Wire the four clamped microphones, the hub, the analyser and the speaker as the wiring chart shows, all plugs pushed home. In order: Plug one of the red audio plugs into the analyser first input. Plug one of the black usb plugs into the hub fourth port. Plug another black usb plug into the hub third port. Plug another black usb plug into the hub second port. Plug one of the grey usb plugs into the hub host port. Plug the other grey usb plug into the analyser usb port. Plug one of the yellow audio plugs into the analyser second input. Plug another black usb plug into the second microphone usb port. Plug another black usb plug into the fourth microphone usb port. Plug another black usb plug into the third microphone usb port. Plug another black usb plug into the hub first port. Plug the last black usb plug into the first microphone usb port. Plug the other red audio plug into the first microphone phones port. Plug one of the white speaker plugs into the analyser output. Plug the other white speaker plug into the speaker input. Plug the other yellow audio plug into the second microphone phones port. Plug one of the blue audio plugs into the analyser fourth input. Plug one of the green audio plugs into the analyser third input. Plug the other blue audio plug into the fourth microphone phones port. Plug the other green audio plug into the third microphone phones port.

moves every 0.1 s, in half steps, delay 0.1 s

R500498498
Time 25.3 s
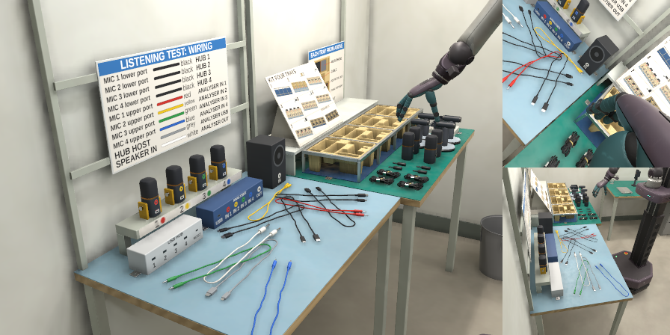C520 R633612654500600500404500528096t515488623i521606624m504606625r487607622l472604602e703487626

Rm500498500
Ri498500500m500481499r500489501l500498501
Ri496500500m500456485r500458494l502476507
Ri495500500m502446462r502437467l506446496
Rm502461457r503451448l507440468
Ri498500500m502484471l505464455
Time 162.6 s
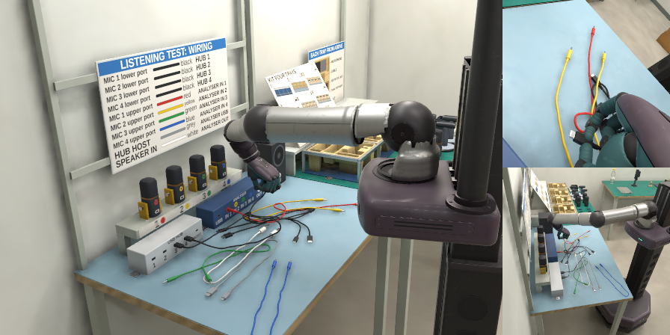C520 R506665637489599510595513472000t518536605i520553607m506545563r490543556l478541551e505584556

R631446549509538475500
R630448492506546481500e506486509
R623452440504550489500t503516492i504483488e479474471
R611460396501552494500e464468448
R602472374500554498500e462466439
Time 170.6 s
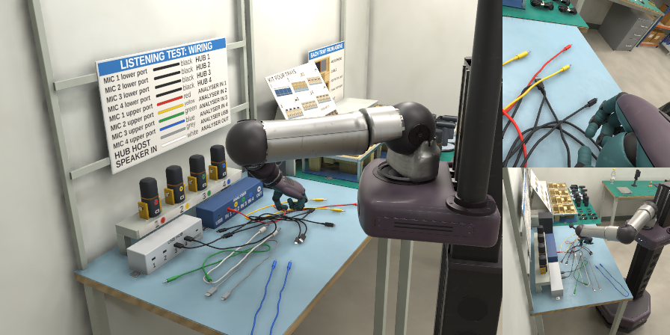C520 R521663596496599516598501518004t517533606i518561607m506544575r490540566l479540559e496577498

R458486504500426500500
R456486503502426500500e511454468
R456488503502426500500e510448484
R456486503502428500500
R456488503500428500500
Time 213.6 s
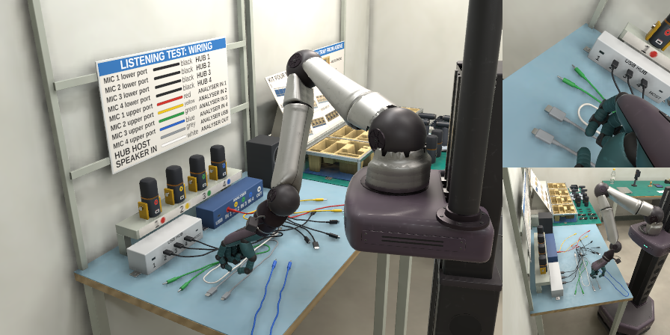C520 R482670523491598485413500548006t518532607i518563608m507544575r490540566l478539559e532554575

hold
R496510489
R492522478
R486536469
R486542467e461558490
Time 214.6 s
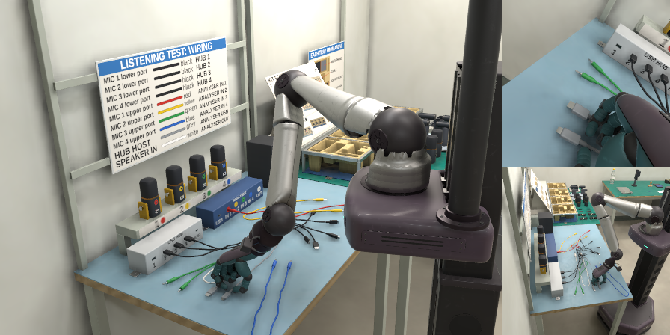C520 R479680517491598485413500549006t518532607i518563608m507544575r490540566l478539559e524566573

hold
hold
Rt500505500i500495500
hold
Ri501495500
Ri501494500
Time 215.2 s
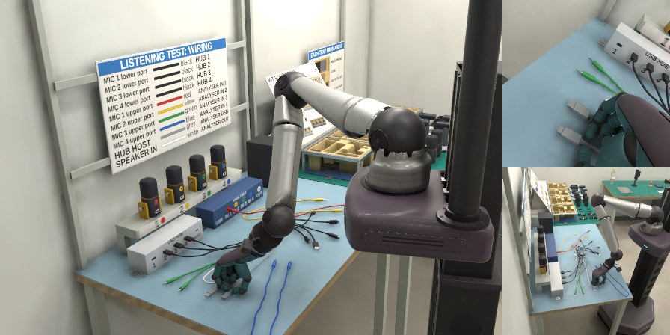C520 R479681517491598485413500549001t518535607i518559608m507544575r490540566l478539559e524567573

hold
Rt500501500i500495500
Rt500502499i500497499
Rt500498499i500499499
Rt500503498i501495497m500500499r500500499l500500499
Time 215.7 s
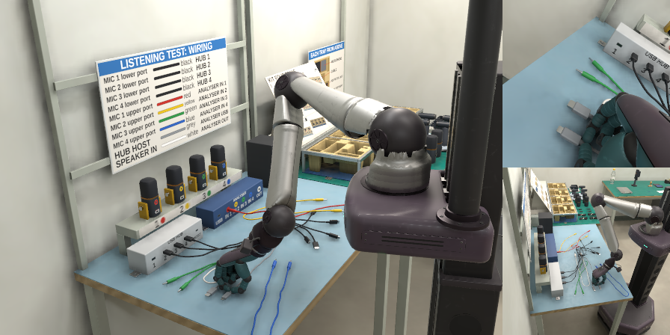C520 R479681517491598485413500549000t518537607i519553609m507544575r490540566l478539559e524567573

Rm500500497r500500498
Rt500504498r500500497l501500498
R502496498t500505498i501495497m500500497l501501498
R500490498t500506497i501494496m500500497r500501498l500501498
R500482498r500501498l500501498
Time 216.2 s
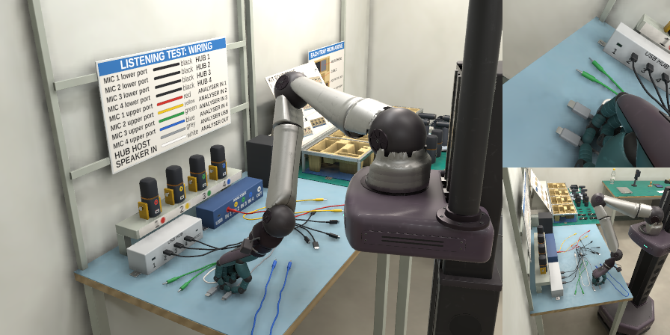C520 R479681517491598485413500549000t518536606i519552608m507544571r490540563l479539557e524567573

R502472498t501507497i502493496m500500498r500501498
R502458500
R502450500t501508496i501491495m500500499r500500498l500500499
R502460500t501510495i499491494m500500499
R502476498
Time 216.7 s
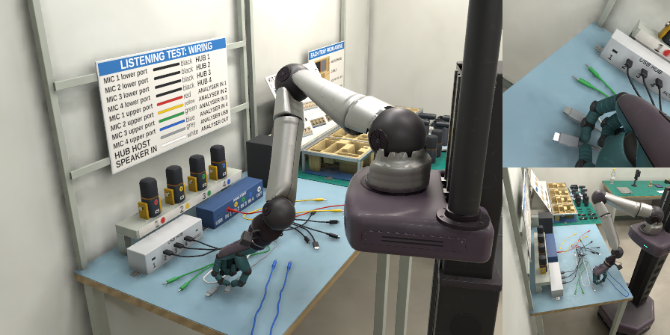C520 R479675517491598485413500549000t517536607i522552609m507544568r490541561l479540555e525561572

Rt502511494i502490493m500500498r500501499l500500499
hold
Rt502513493i502488492r500501499l501500499
hold
Rt502514492i503487491m500501499r500500499l500501499
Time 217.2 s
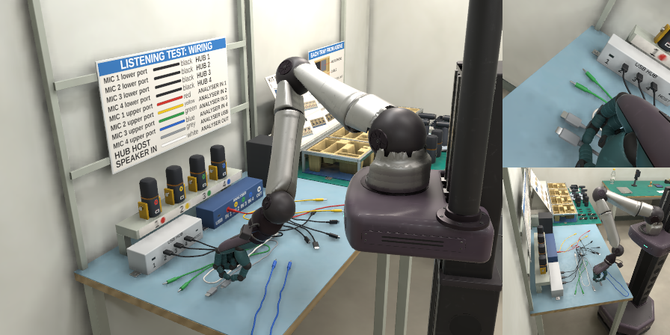C520 R479672517491598485413500549000t517537607i519551608m507544566r490542559l478540554e525558572

hold
R502498500t502515491i502486490m500500498r500500498l500501499
hold
Rt503516490i504485489m500500499r499501499l500500499
hold
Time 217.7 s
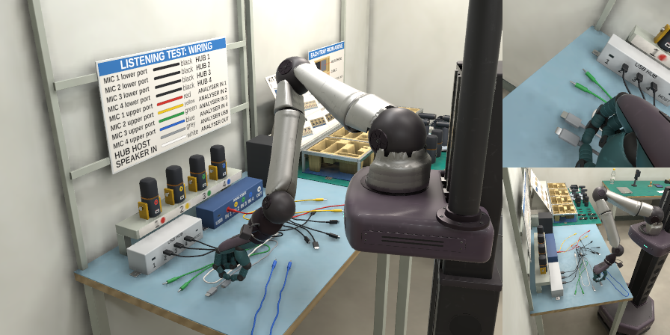C520 R479672517491598485413500549000t517537607i519552609m507544564r490542557l478542552e526558572

hold
Rt503517489m500501499r500500499l500500499
R500490508500504500500e509494504
R501476523500512500500e519478506
R499456543500522500500e530450504
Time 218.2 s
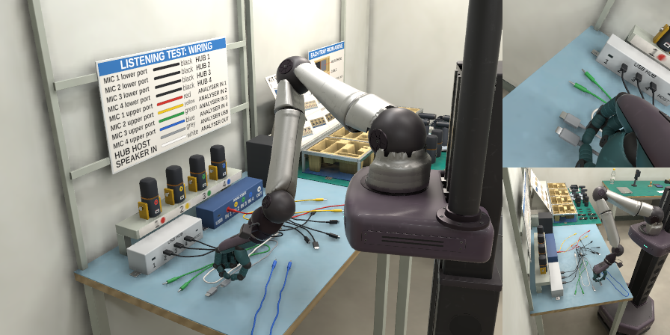C520 R479671518491599485414500551000t517537607i519552609m507545563r490543556l478542551e527557572

R499436563500532500500e545428501
R497424583500542500500e552412494
R494420597500552498500e555406489
R493430601498562498500e544420485
R490450596498568498500e526446485
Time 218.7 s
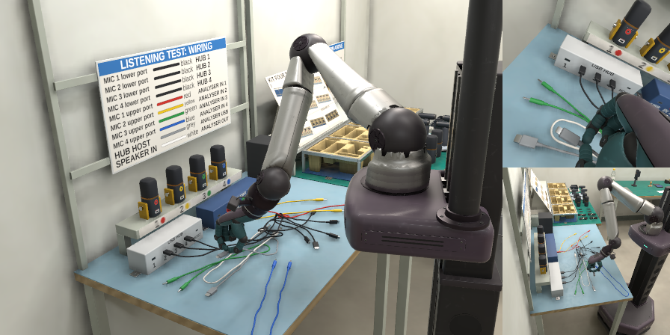C520 R478658532488599488429500571000t517537607i519552608m507545563r490543556l478542551e534544572

R490474588498570498500e504476489
R487496581499570496500e489500496
R487510575499570496500e478518499
R487520571497570495500e473532503
R488528567497572495500e471540504
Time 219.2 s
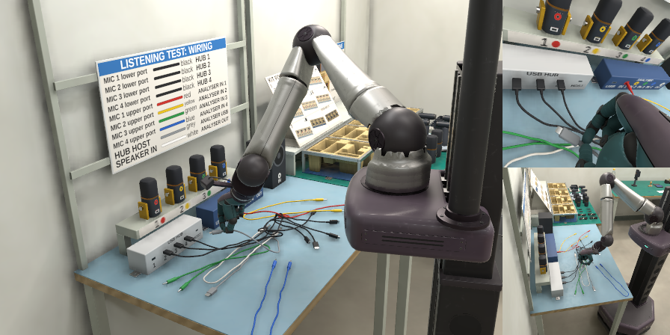C520 R475655550485599493471503596000t517537607i519552608m507545563r490543556l478542551e536539570

R489530565496572497500e470546506
R487534565496570497500e470550506
R484534566496570497500e472554506
R480538565496568497500
R476538565496564499500
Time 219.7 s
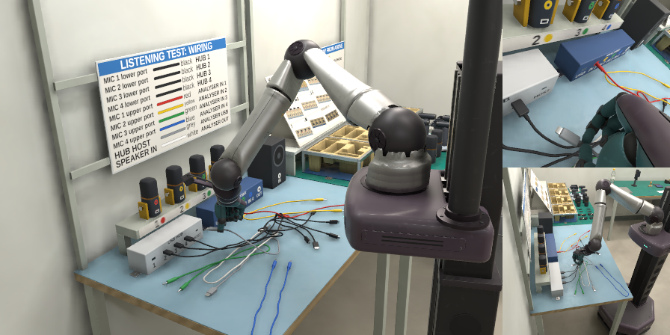C520 R472662564485599497520506598000t517537607i519552608m507545563r490543556l478542551e531547572

R471540561496554499500
R466540556498544500500
R464538546498530500500
R466530536
R475520521500508500500
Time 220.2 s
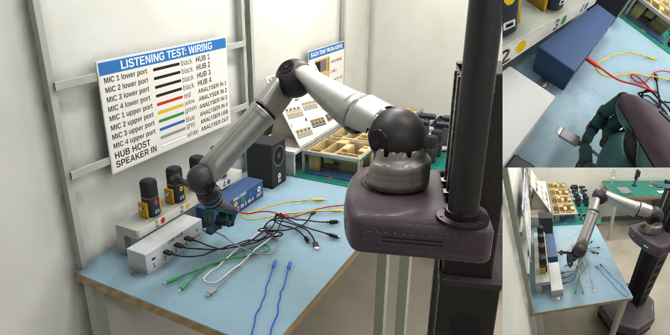C520 R465670576485599500551508586000t517537607i519552608m507545563r490543556l478542551e525559572

R485510511
hold
hold
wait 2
R500498498500498502500
R498498498499498504500
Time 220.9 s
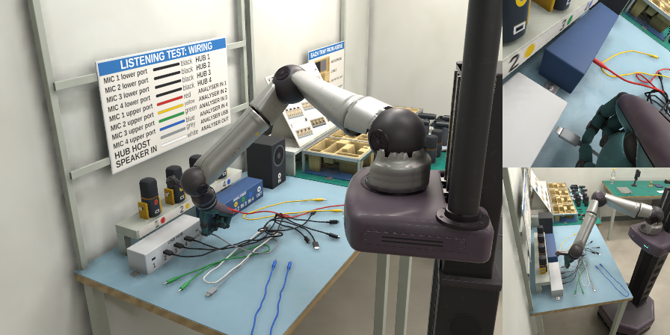C520 R462672578485599500553508585000t517537607i519552608m507545563r490543556l478542551e523563571

R496498499499496504500
R496498501
R495498503
R495498503
R495498503
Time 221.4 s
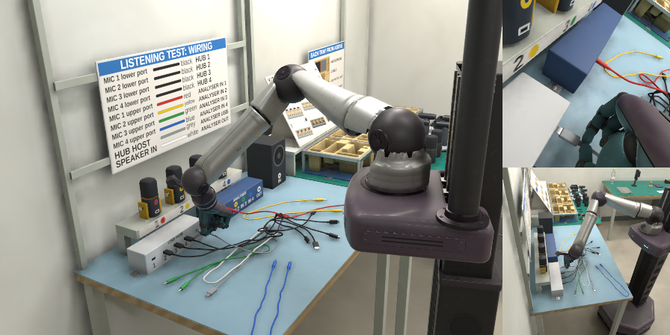C520 R461672578484599500551509586000t517537607i519552609m507545563r490543556l478542551e523562571

R495498503
R495498503
hold
R502498500
R502498498
hold
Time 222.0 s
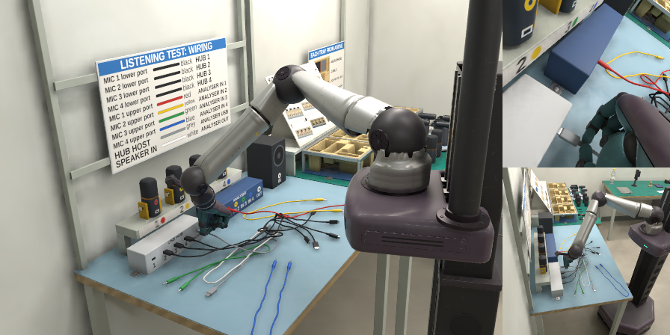C520 R461672578484599499551509586000t517537607i519552609m507545563r490543556l478542551e523563571

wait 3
Rt503518489i504484488
R498498500500506500500t503519488i504483487
R496498501500512500500
R491498502500512500500
R491498506
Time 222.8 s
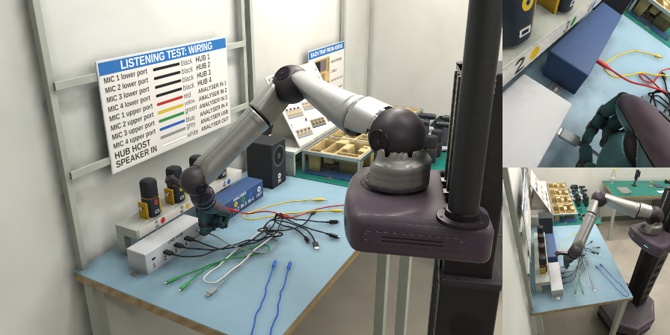C520 R461672578484599500554509584000t517537607i519552609m507545563r490543556l478542551e522563571

R488498508
R485498511
R483496511
R483496513
hold
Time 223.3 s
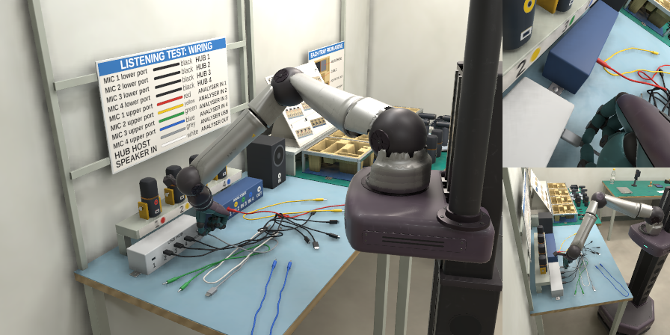C520 R460672579484599500556509583000t515537607i519552609m507545563r490543556l478542551e521564570

hold
hold
R495498503
R500498500i504482486
Rt505513492i503488490m500500502r500500502l501500501
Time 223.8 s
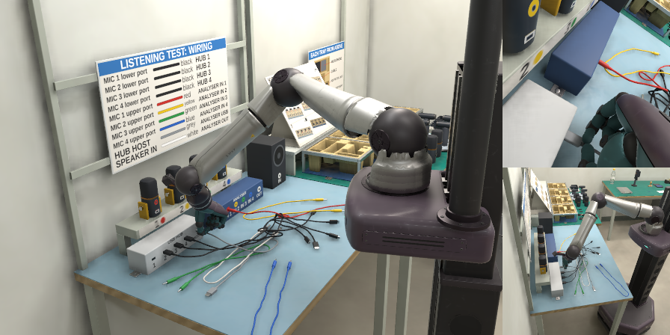C520 R459672579484599500556509582000t514538607i519552609m507545563r490543556l478542551e521565570

R500498500t504503498i501500496m499499504r500499504l501499503
R500498500t503495501i499509498m499497507r500499506l501498507
Rt503493502i499510499m500499505r500499504l500499504
Rt501493502i498509501m500500502
Rt501495500i499503501m500500502r500500502l500500502
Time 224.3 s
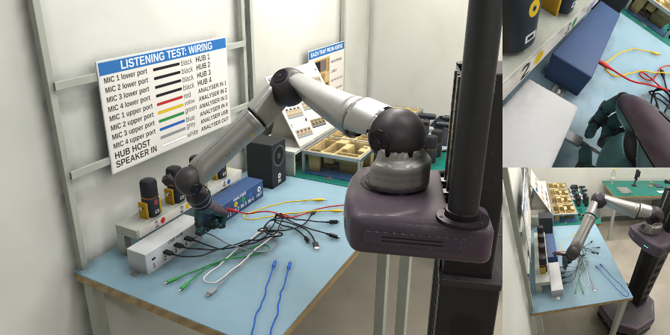C520 R459672579483599500556509583004t517533607i518561607m506543570r490541562l478540557e521564570

Rt500500499m500500502
R502496498i500499500m500500502r500500502
R503486495500498498500i500499500m500500502r500500502l501500501
R504472489500492498500t500500499m500500502
R509468477502480500500m500500502r500499501
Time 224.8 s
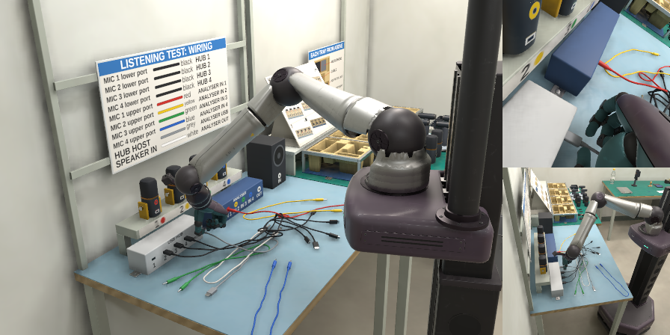C520 R459671579484599500555509583006t518532607i518562608m506543572r490541565l479540559e521564570

R514472464502466500500t500499500r500499501l500499501
R517482448502454500500
R519490437504444501500
R521496429504438501500e511470498
R522502425504434501500e511474498
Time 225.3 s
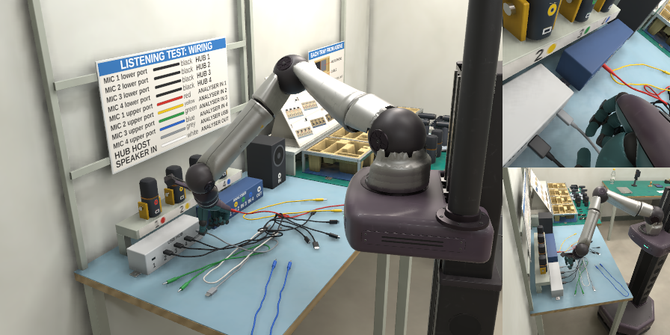C520 R462667569484599498526507596007t518531606i518562608m506543574r490540566l479539560e524555570

R522504425504432501500e510480500
R524506425504430501500
R524506423504430503500
R524506423502432502500
R522506423502432502500
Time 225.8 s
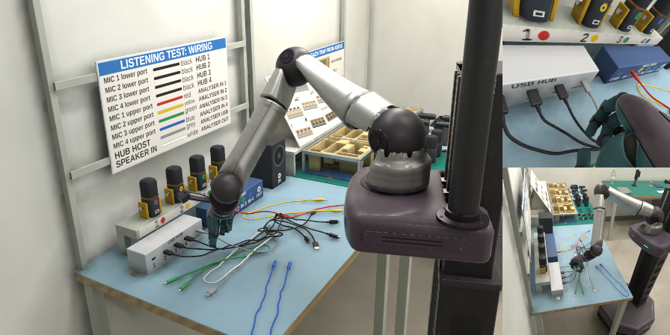C520 R465668555485599494483504598007t518531606i518562608m506543574r490540566l479539560e526551570

R522506423502432502500e507494504
R522506423504432503500e507500506
R524506425501432504500
R521506429501436504500
R520506435501440504500
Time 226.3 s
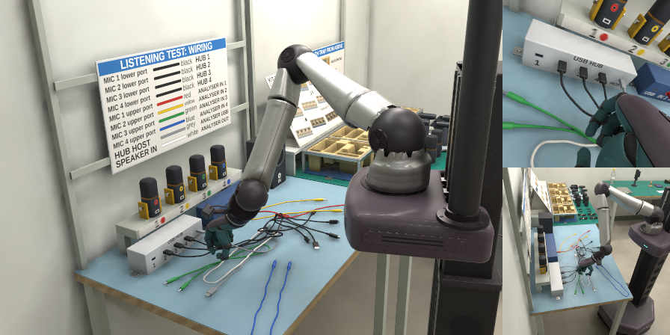C520 R470669540488599489440502580007t518531606i518562608m506543574r490540566l479539560e527550570

R518504442501448504500
R514504452500456502500
R512502462500466502500e509506508
R510502471500474502500
R508500481500484502500
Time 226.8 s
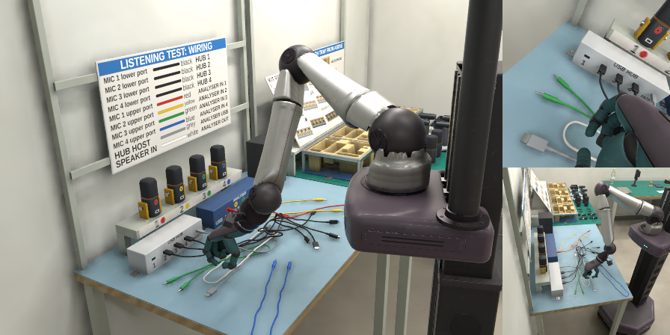C520 R473670529491599486417500556007t518531606i518562608m506543574r490540566l479539560e528550571

R504500491
hold
hold
hold
R496510489
R490522478
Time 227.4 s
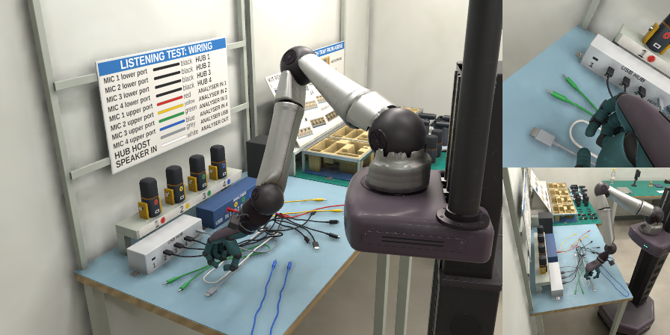C520 R473671528491599486415500552007t518531606i518562608m506543574r490540566l479539560e528551571

R486536469
R485542466498500500500
R489542473
R495536483
R500526492
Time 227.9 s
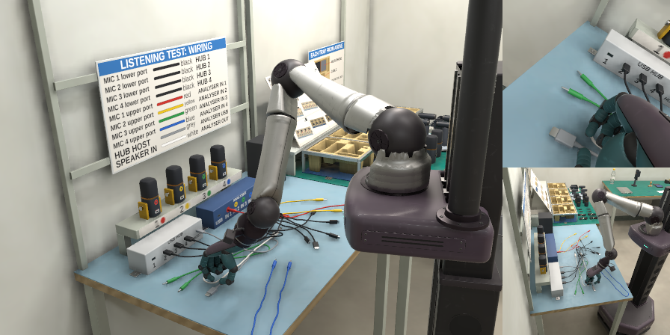C520 R470678522491598485414500552007t518531606i518562608m506543574r490540566l479539560e522559570

R501516496
R500508500
hold
hold
Rt500505500i501495500
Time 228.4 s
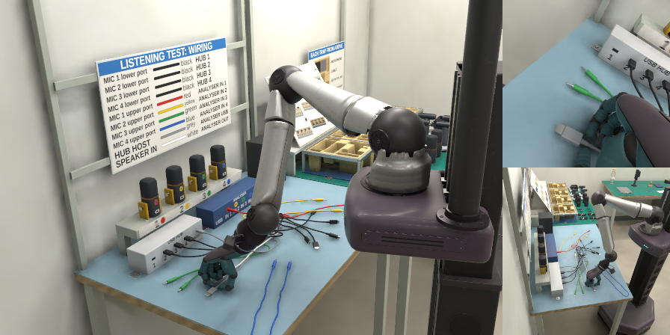C520 R470681522491598485415500552007t518531606i518562608m506543574r490540566l479539560e521563570

hold
Ri501495500
Rt500502500i500495500
Ri500495500
Rt500502500i501495499
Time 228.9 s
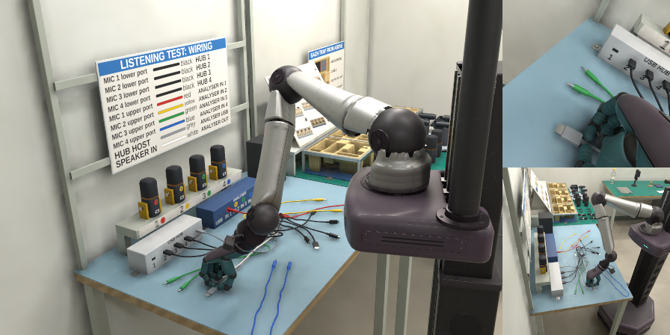C520 R470681522491598485415500552000t518536606i519555608m506543574r490540566l479539560e521563570

Rt500503500
Rt500501498
R502498498t500503497i500495497m500500499r500500498l500501498
R502496498m500500498
R502490498m500500497r500500497l501501498
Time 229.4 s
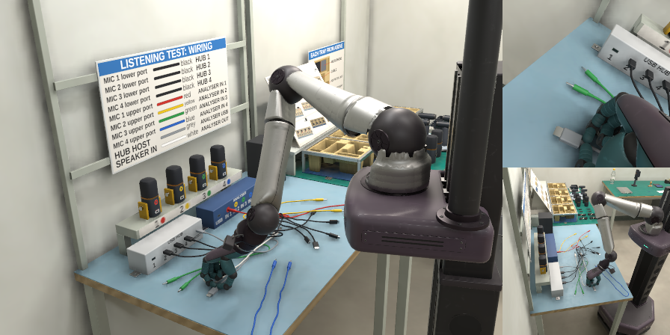C520 R470681522491598485415500552000t517537606i519552608m506543573r490540565l478539559e521563570

R502482500t501504499i501496498l501500498e506486501
R502472500t501505498i501495497m500500498r500501498e508476500
R502458500e513464499
R502450500t501506497i501494497m500500498r500501499l500500499
R502458498
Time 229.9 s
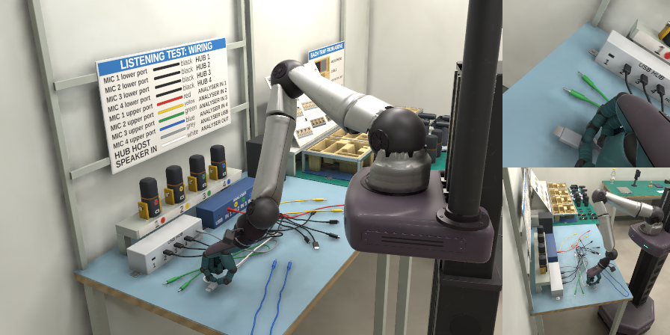C520 R470676522491598485415500552000t518537606i519552608m507543570r490541562l479540556e522559570

Rt501508497i502493496r500500498l500501499
hold
Rt501509495i501491494m500501498l500500499
Rt501510494r500501499l500500498
Rt502510495m500500497r500501498
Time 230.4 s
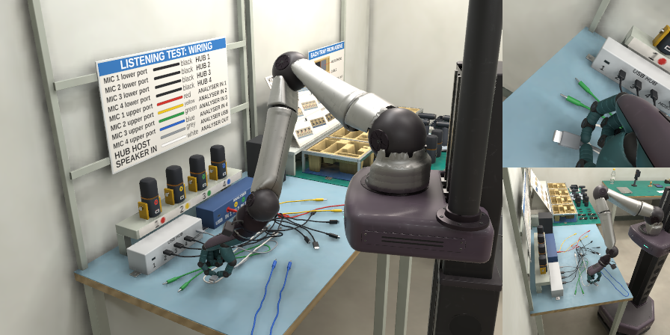C520 R470672521491598485415500552000t516537606i520551608m507544568r490541560l478540555e523554569

Rt502508496i502492495m500500497r500501497l500501498
Rl500501498
R503490507500502500500t502509496m500501498r500501498
R508476520500508500500l500501499
R515456538502514500500t502509495i502491494m500501499
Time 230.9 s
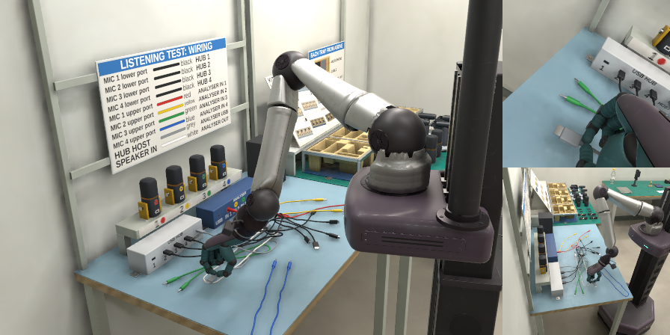C520 R470671522491598485415500552000t516537606i519552608m507545564r490543557l478541552e523554569

R521436555502520500500r499500499
R530420574502528500500t502510495e567410500
R534408591500536500500e582396490
R539412608500544500500i502490493e587398485
R540426623500552500500t502511494e581412482
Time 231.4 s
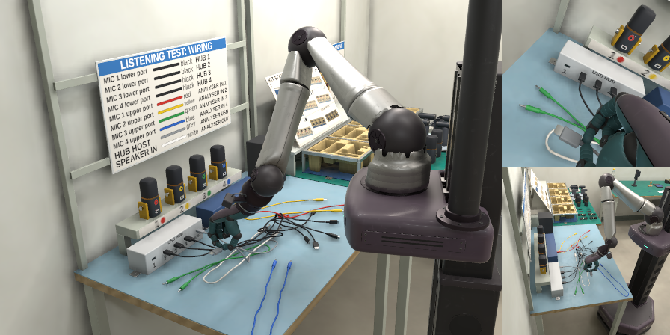C520 R475657536488598487426500567000t516537606i519552608m507545563r489543556l478542551e534539569

R540452633500560500500i502489493e566438487
R537476638500566500500e549468498
R534496640500568500500i502489492e530490504
R529508637500568498500t502512494e516506510
R523514625500568498500e501516513
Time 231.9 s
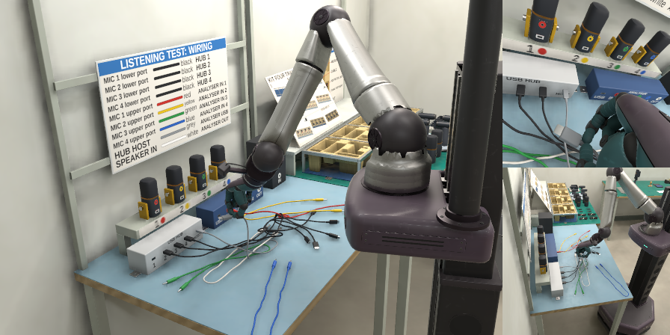C520 R482650566484598494464500593000t516537606i519552609m507545563r489543556l478542551e547528568

R516520610500568498500t503513493i503488491
R511524596500570498500t503514492i503487490
R505528583498568498500t503515491i503486489
R497530573496568497500t503516490i503485488
R494534566496568497500e464556517
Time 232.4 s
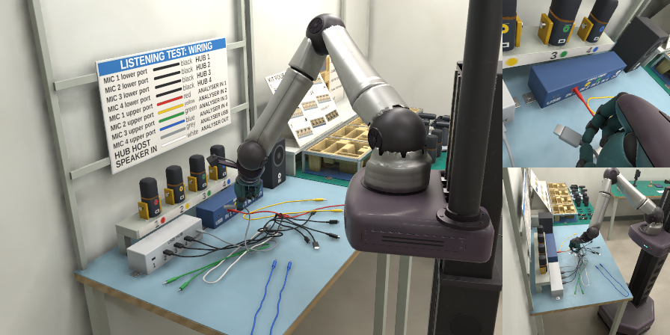C520 R484655584483599500507501600000t517537606i519552609m507545563r489543556l478542551e545532570

R488538559496564497500
R484544556496560497500
R482550549496550497500
R479558543496538499500
R479556532498526500500
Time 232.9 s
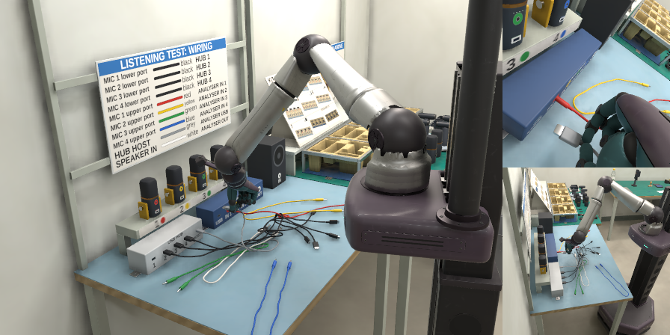C520 R481664597486599503547504588000t517537606i520552609m507545563r489543556l478542551e537545573

R481548521
R487534512
hold
hold
hold
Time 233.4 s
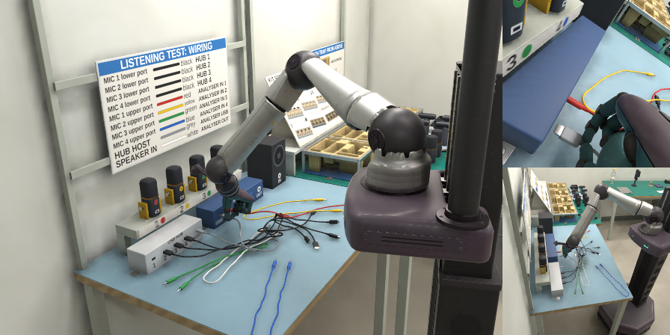C520 R478672600486599504554504584000t517537606i520552609m507545563r489543556l478542551e532555575

hold
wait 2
R498500500501502494500
R496500499502504488500
R494500499
R492500498
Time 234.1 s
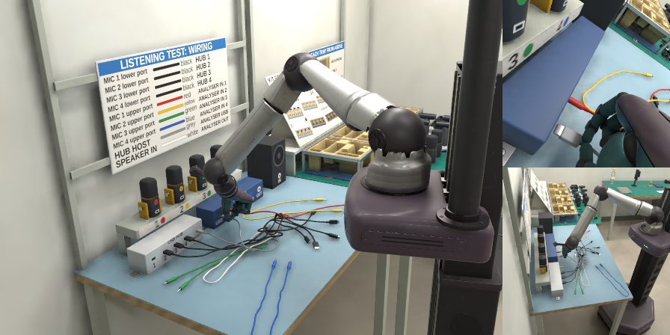C520 R477672601490599505556501583000t517537606i520552609m507545563r489543556l478542551e529556574

R494498501
R495498503
R495498503
R493498503
R493498503
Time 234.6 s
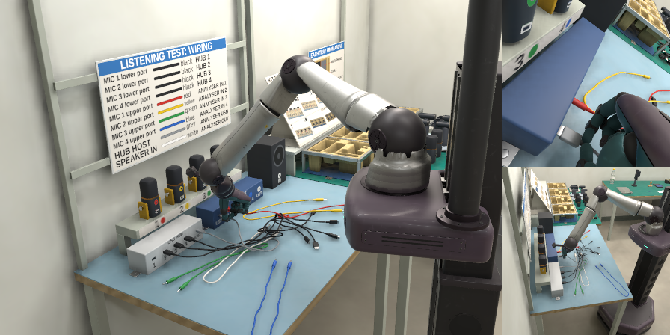C520 R476672601492600505556500583000t517537606i520552609m507545563r489543556l478542551e528557573

hold
R502498498
R502498498
hold
hold
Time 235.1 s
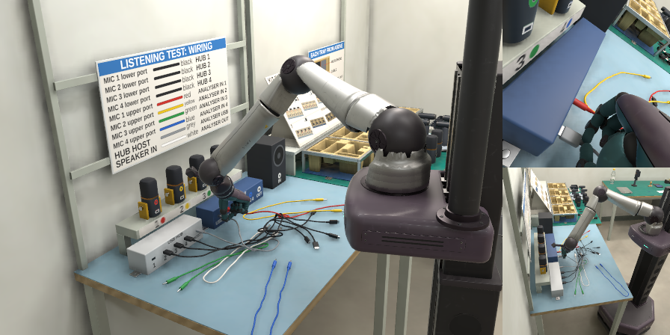C520 R476672601491599505556500583000t516537606i520552609m507545563r489543556l478542551e528557573

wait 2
Rt503517490i503484488
R498498502t503518489i503483487
R493498503
R491498506
R488498508
R486496509
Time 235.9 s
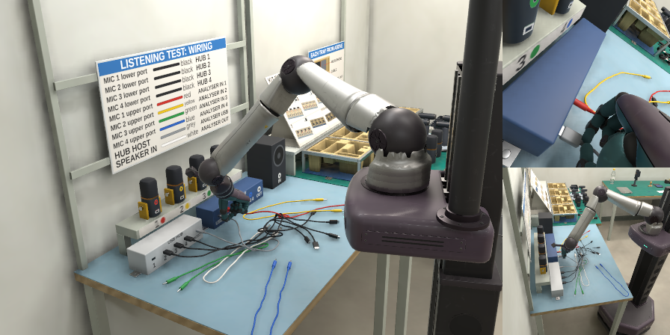C520 R476672601492600505556500583000t516538606i519552609m507545563r489543556l478542551e528557573

R484496509
R484496509
R481496510
hold
hold
